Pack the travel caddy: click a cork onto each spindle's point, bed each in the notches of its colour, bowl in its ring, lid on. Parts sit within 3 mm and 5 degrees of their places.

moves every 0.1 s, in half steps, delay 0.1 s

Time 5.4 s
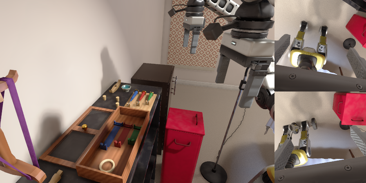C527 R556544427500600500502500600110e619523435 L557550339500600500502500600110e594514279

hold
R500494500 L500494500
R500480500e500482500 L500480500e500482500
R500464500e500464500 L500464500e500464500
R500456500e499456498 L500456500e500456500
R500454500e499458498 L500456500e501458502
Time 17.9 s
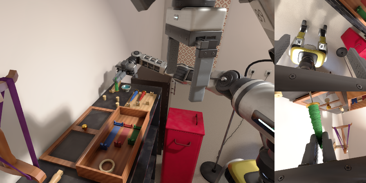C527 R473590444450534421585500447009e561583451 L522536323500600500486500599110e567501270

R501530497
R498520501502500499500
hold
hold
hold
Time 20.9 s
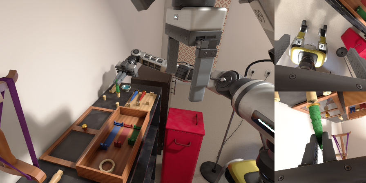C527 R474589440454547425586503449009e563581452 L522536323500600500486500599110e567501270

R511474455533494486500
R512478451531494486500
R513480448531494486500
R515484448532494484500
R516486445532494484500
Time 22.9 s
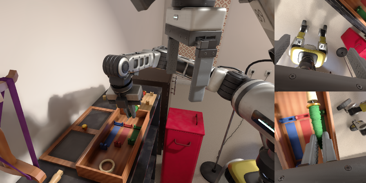C527 R496594375518596520596488473009e526552423 L522536323500600500486500599110e567501270

R506550493510496492500e487496475
R502530499505498496500e495492487
R500512500e500490494
R500502500
hold
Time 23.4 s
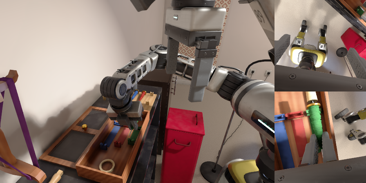C527 R498605372525592530595483475009e523549417 L522536323500600500486500599110e567501270

R500500500
hold
R500504500
R502518499e499496498
R503532501500502500500e501490497
R501536502e500490494
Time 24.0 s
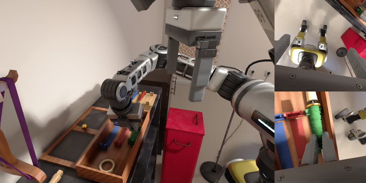C527 R498608372525592530595483474009e523549417 L522536323500600500486500599110e567501270

R500534500e497494492
R500528500e496502495
R500524500e497506497
R500514500
R500504500
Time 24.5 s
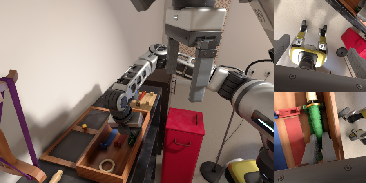C527 R498616373525592530595483474009e522548415 L522536323500600500486500599110e567501270

hold
hold
R500500500500500500510
R500500500500500500507
hold
hold
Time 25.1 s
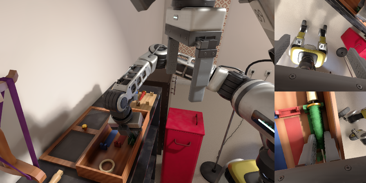C527 R498616373525592530595483474016e522549415 L522536323500600500486500599110e567501270

R500490500
R500474500
R500458500
R500450500e508472499
R497452510e512462498
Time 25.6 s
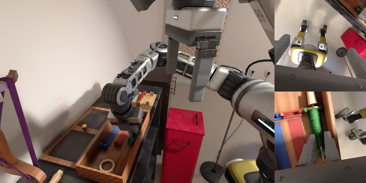C527 R498611372525592530595483474016e523547416 L522536323500600500486500599110e567501270

R493456522502500499500e516464503
R487462545503502501500
R482468573504502500500
R482476590505502502512
R485482597504502505500
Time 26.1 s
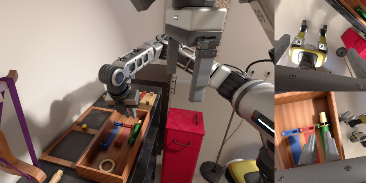C527 R495598385524592531595484473017e528540420 L522536323500600500486500599110e567501270

R492488599503500508500
R498492599503500509500e549508559
R505498600502502512500e556512560
R513502598501502515500e564522564
R522506594500500513500
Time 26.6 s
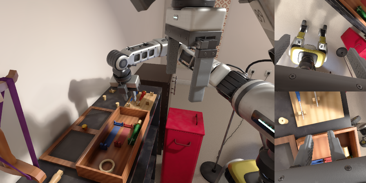C527 R494596410518593533595492471028e541543436 L522536323500600500486500599110e567501270

R530512591502500510500
R536518580500502506500
R538524563
R528528541
R513528519
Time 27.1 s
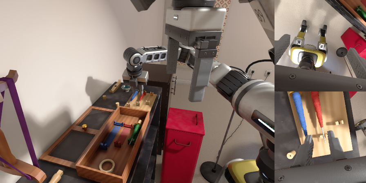C527 R503601434510594532595500470028e559554451 L522536323500600500486500599110e567501270

R506522504
hold
R500502500
hold
hold
R503508514
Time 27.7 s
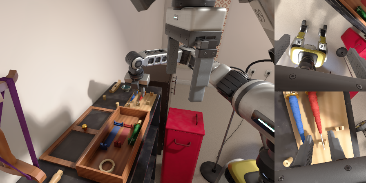C527 R504605435511594532595500470028e561557452 L522536323500600500486500599110e567501270

R508516527
R508526527
R506532521
R504536511
R501536504501500502500
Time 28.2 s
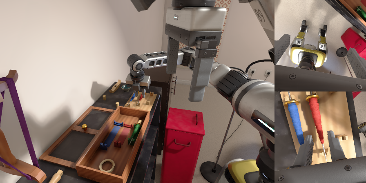C527 R505610441511594532595499470028e565560454 L522536323500600500486500599110e567501270

R500526500
R500514500
hold
hold
R500500500500500500471
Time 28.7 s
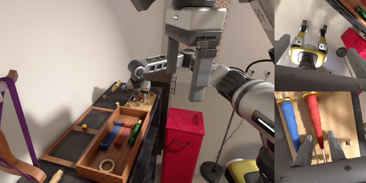C527 R505616441510594533595500470028e565562454 L522536323500600500486500599110e567501270

hold
hold
hold
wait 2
R500480500
R500458500498500501500
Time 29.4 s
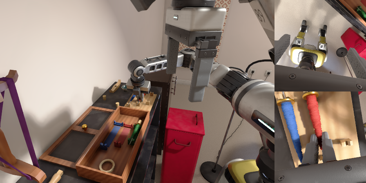C527 R505616441510594533595500470009e565562454 L522536323500600500486500599110e567501270

R499454496489500504500
R499460492477500506500
R497464491469500509500
R495464491467500510500
R494464489468500512500
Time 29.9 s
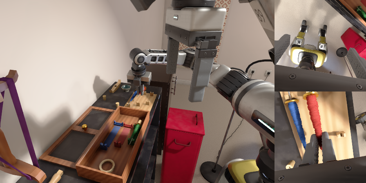C527 R505605440505598518595500470009e569563455 L522536323500600500486500599110e567501270

R491464488466500512500
R487464488466500511500
R483466489466500511500
R478466491466500511500
R474468493466500511500
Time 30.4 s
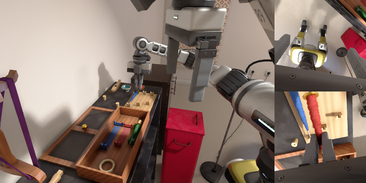C527 R502595437495599485595501470009e572565456 L522536323500600500486500599110e567501270

R471472491466500511500
R469474492466500512500
R466476495466500512500
R464478496466500511500
R463482497466500511500
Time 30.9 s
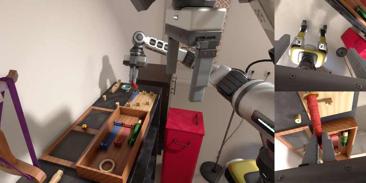C527 R494587435485587453595501470009e570563456 L522536323500600500486500599110e567501270

R463484497466500511500
R463486497466500511500
R461488497466500511500
R461490497466500511500
R461492499466500511500
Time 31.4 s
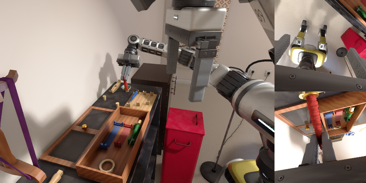C527 R483582434478565427596500471009e564560453 L522536323500600500486500599110e567501270

R461494499466500511500
R463498497468500512500
R471508490476500509500
R482516485482500504500
R491514488
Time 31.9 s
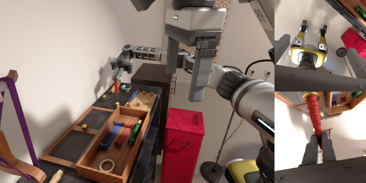C527 R474581433473540412596501471009e553561449 L522536323500600500486500599110e567501270

R496506495498500501500
R499500498
hold
hold
hold
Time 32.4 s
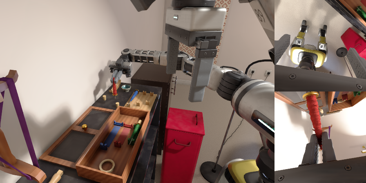C527 R472584431472535410596500471009e552563449 L522536323500600500486500599110e567501270

R506504493e514514510
R512508485
R514512486
R510516488501500502500
R506526493
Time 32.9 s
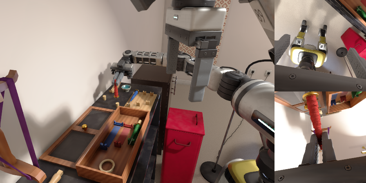C527 R475586429472535410596501471009e556565451 L522536323500600500486500599110e567501270

R502530499
R501520502
hold
hold
hold
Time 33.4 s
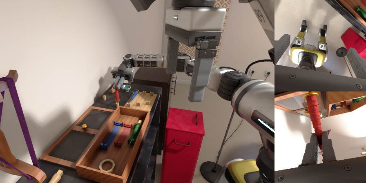C527 R475591428472535410596501471009e557567451 L522536323500600500486500599110e567501270

R500512500502500499500
R500526500
R499532503503500497500e495516498 Le502500499
R500534504507500495500e495516498
R498546507510500492500
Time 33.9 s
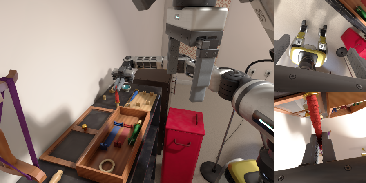C527 R475593428472535411596501471009e557568451 L522536323500600500486499599110e567501270

R498556507511500490500
R498558507
hold
hold
hold
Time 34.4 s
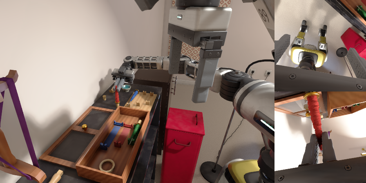C527 R475594428472534410596502470009e556569451 L523536323499600501486499599110e567501270

hold
R499542503509500490500
R501528502506500493500
R500514500505500496500
R501500497503500497500
R500478496506500498500
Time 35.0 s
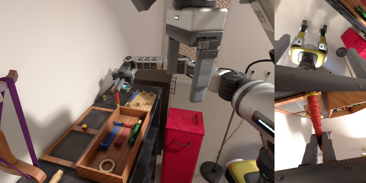C527 R475594428472535411595501470009e557569451 L522537323500600500486500599110e567501270

R502456489512498498500
R506454475524498495500
R506466459531500493500
R505476451535502491500
R508484448535502491500
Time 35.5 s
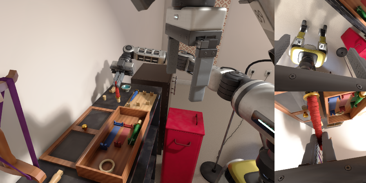C527 R476585421474554420596503471009e560566452 L522536323500600500486500599110e567501270

R510490445535500491500
R510496445535500491500
R509500443535500491500
R509504443535500491500
R510506445534500489500
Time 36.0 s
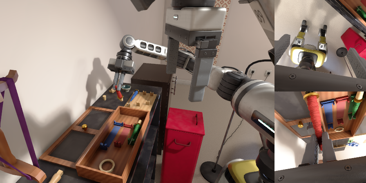C527 R478583408479578441596505472009e558562451 L522536323500600500486500599110e567501270

R510510445536500489500
R508512446536502489500
R510516447534502489500
R511518449534500489500
R509520450536500487500
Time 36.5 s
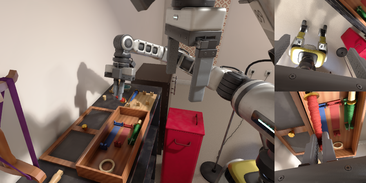C527 R481586393487595471596505472009e546558445 L522536323500600500486500599110e567501270

R510522452536502487500
R511526453534502488500e448476447
R511530455534500488500e451478443
R509532456534500488500e450476433
R509536460534500488500e454470427
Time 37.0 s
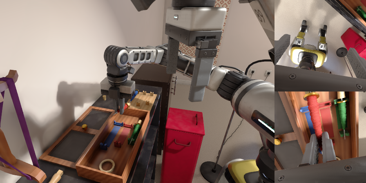C527 R484592380498600504596503473009e531552430 L522536323500600500486500599110e567501270

R509540467534500488500e463466428
R507544478528500490500e471478438
R505540490519500493500e481486456
R501528497509500495500e492494477
R500512500
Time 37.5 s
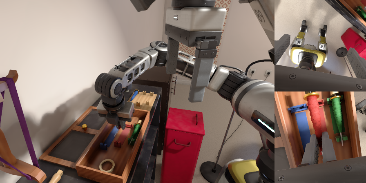C527 R486604372509594533596500473009e522545413 L522536323500600500486500599110e567501270

hold
hold
hold
R500516500
R501534502503500501500
R501540502
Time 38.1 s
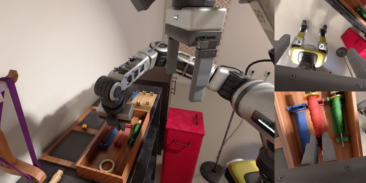C527 R486605372509594533596500473009e522546413 L522536323500600500486500599110e567501270

R502536499
R500528500
R500524500
R500514500
hold
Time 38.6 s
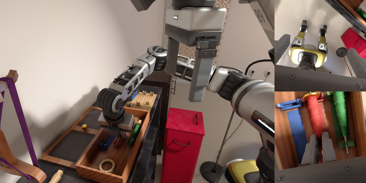C527 R486615372509594534596501473009e521550412 L522536323500600500486500599110e567501270

hold
R500500500499500498510
R500500500499500498507
hold
hold
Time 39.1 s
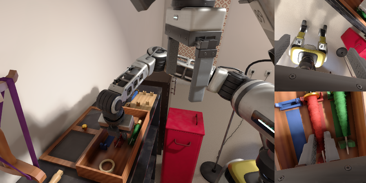C527 R486616372510594534596500473016e520550412 L522536323500600500486500599110e567501270

R500488500
R500470500
R499450503
R498436505e511464502
R493438528501500497500e517454506
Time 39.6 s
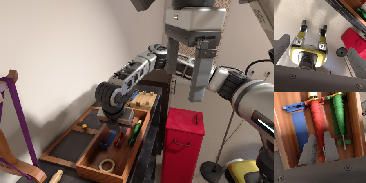C527 R486608372510594534596500473016e521548413 L522536323500600500486500599110e567501270

R484450561502500495500e523468521
R479464589502502495512e525488538
R482476601502502495500e528500547
R489486604e531502550
R498492603500502500500
